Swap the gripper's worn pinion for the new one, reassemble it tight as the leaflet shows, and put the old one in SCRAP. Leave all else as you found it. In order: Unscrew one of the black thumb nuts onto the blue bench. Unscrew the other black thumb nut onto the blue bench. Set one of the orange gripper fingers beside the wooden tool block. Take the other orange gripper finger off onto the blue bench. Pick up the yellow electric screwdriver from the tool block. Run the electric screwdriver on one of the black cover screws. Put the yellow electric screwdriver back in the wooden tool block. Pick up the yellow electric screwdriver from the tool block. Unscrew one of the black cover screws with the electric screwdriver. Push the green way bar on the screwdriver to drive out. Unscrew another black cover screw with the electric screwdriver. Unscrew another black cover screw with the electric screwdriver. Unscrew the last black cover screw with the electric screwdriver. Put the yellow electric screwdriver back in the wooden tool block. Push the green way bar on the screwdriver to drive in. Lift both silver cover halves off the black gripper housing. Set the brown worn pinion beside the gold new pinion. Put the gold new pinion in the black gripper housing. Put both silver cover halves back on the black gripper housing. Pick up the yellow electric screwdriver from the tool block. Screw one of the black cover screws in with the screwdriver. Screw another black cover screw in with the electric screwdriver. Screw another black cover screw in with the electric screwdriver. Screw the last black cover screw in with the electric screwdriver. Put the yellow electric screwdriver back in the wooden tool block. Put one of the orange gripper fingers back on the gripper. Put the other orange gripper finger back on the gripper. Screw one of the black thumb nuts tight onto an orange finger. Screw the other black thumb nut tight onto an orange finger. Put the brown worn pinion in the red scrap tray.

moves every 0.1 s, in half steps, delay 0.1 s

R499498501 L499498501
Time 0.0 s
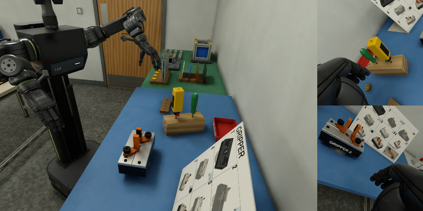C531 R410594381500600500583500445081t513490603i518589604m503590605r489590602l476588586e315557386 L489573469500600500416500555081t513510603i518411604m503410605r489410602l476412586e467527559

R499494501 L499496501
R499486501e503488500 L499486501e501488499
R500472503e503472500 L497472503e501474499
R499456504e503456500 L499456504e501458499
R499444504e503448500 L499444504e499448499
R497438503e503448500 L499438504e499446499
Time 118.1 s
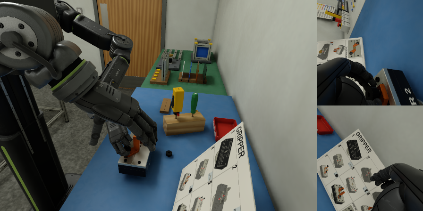C531 R485554314500600500600500509081t513490603i518589604m503590605r489590602l476588586e390528297 L474613369543590513475499597021t514473603i520441605m506439605r492466552l483467548e457552458

L498496496500402497500i499505499m500507498r500500498l500500498e476448385
L501494499500430497500e493418400
L504492504500460494500r500499498l500499498
hold
hold
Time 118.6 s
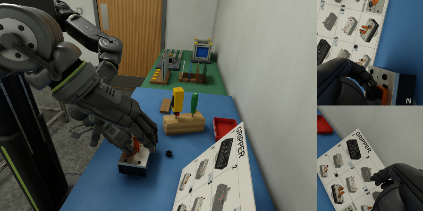C531 R485554313500600500600500509081t513490603i518589604m503590605r489590602l476588586e391528297 L474613369527589536420500561021t513474604i520442605m505440605r492466549l482467545e451547439

hold
L499498504500500500500r499499499l500499499
hold
hold
hold
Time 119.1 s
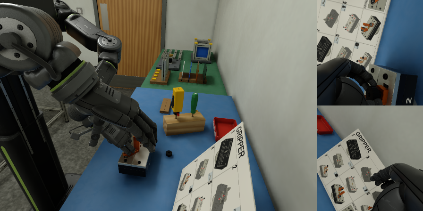C531 R485554313500600500600500509081t513490603i518589604m503590605r489590602l476588586e390528297 L474613369527589537419500559021t514474604i520441605m506440605r491465548l482465543e451547438

L497498503
hold
hold
hold
hold
L498498506500550500500t500493498i500503499m500504499e519522554
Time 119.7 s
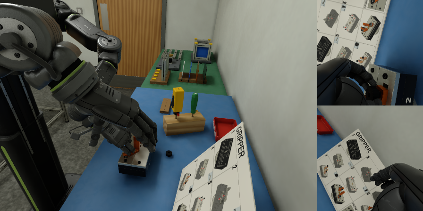C531 R485554313500600500600500509081t513490603i518589604m503590605r489590602l476588586e390528297 L474613369527589537419500559021t514474604i520441605m505440605r491465547l482465543e451547438

L496496507500598500500t500499500i500501500m500501500e531544610
L499494513500632500500t500501500i500499500m500499500e541530638
L500494516499642499500e544488622
L498498514499646499500i500499500e549430584
L497500513499638501500t498500500m500501500r500501508l501502507e547378528
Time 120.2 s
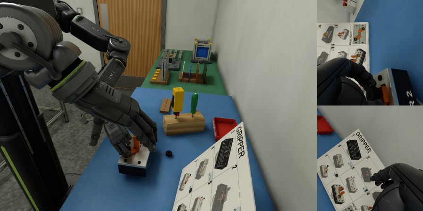C531 R485554314500600500600500509081t513490603i518589604m503590605r489590602l476588586e390528297 L474613369544589514473499596024t514476604i520440605m505439605r491465547l482465543e458550458

L503496508496594502500t499494499i500502500m500504499r500501507l501502506e531392498
L506492505496536502500t500488497i499505499m500506498r500500503l500501502e513452498
L499496499497466503500t500487496i499506499m500507498r500500498l500500498e488550513
L497496495499410501500t498487496
L501496493497372500500r500500498l501499498e451616467
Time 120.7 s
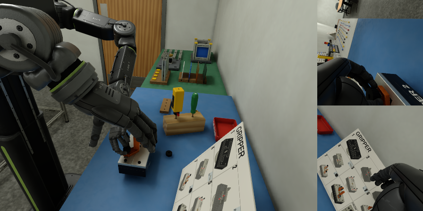C531 R485554313500600500600500509081t513490603i518589604m503590605r489590602l476588586e390528297 L474613370544589488529499596020t515474604i519443604m506440605r491466552l482467547e463538463

L504492493497360497500m499507498r500500498e436604430
L505494494498368496500m499508498r500500498l500500498e431580412
L501496496499384499500i499505499r500499498l500500498e453516394
L501496499500414497500t499492498i500503500m500505499r500500499l500500499e488434393
L500496506500488497500t500498500i500501500m500501500r500500501l500500501e521436468
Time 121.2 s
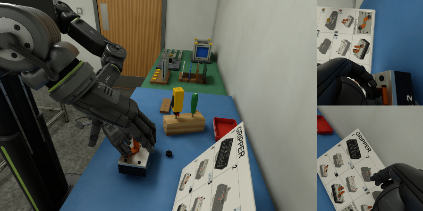C531 R484554313500600500600500509081t513490603i518589604m503590605r489590602l476588586e390528297 L474613369535590528440499580020t515474604i520442605m505440605r492466549l482466544e451557450

L501496511500566497500t501500500i500499500m500499500e532486558
L497496516500620500500t500501500i500498500m500498500e539506615
L498498517500640500500e544478616
L497500516500646500500e549424578
L498498511497636500500t497501500i500499500m500503500r500500505l501501505e544382526
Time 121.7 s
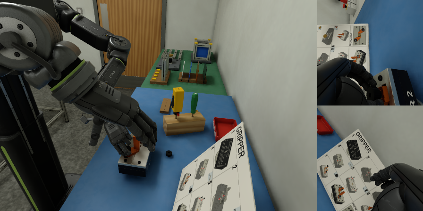C531 R485554314500600500600500509081t513490603i518589604m503590605r489590602l476588586e390528297 L474613370544589513475499597024t515476604i520440605m505439605r492466550l482466545e458550458

L502494507496590502500t498501500m500505500
L503492503496532502500m500505500
L496496499499460501500t500498500m500500499l500500501e487556512
L494498498499406501500t500492498i499503500m500501499l500500499
L498494496497372497500t501486496i499506499m500504498r500500497l500500498e451616467
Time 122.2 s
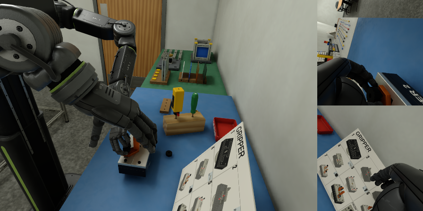C531 R485554313500600500600500509081t513490603i518589604m503590605r489590602l476588586e390528297 L474613369544589492520498598025t513478605i520439605m505441605r492466555l482467550e461543463

L502492491496362496500t502485496i499506499m500507498
L501492490497372495500i500506499m500509498l501500498
L498494490499388499500t500488497r500500498l501500498e453516397
L498496496500418497500t500491497i499504499m499505498e484444398
L497496503500492497500t500497499i499500500m500501499r500500501l500500501e515448471
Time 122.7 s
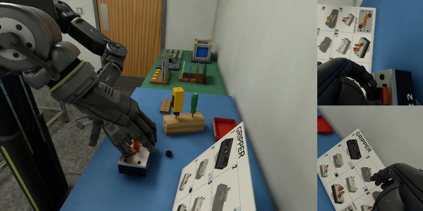C531 R484554313500600500600500509081t513490603i518589604m503590605r489590602l476588586e390528297 L474613369535589528439499579021t513475604i520442605m506442605r492466552l483467547e452556449

L499494510500566497500t501500500i500498500m500499500r500500501e531490562
L497494516500620500500t501501500i500498500m500498500e539508615
L498496517499640499500e544478614
L497498516499646499500e548424575
L496498510497634500500t499500500i500499500m500504500r500500503l500500502e544380523
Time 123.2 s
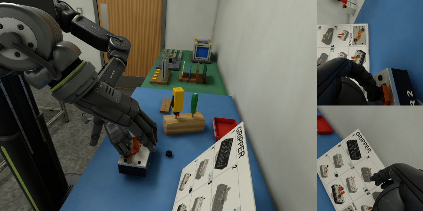C531 R485554314500600500600500509081t513490603i518589604m503590605r489590602l476588586e390528297 L474613370544589512475499597025t514477604i520439605m505439605r492466553l482467548e458550458

L502494507496588502500m500501500e528398495
L503492503496530502500t500495499i500502500m500503499r500500501l500500501
L497496500499462501500t501488497i500506499m500504498r500500498l500500498
L494498498500408500500t501485496i499507499m500506498l501500498e466608499
L498496496499372499500r500500498l501500498
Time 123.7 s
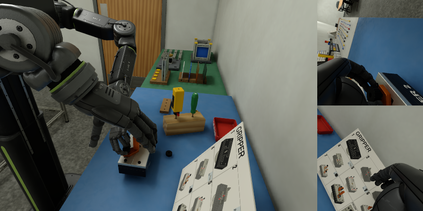C531 R485554313500600500600500509081t513490603i518589604m503590605r489590602l476588586e390528297 L474613369544589488527499596023t513476604i520441605m505441605r492466554l482467549e463538462

L501494493497362497500i499506499m500507498r500500498l501500498
L501494493497372497500r500500498
L497496492499390499500r500500498l500500498e454520398
L497496495500414497500t501490497i499505499m500505498e484442392
L499496501500484497500t501497499i500501500m500502500r500500501l500500501e515442462
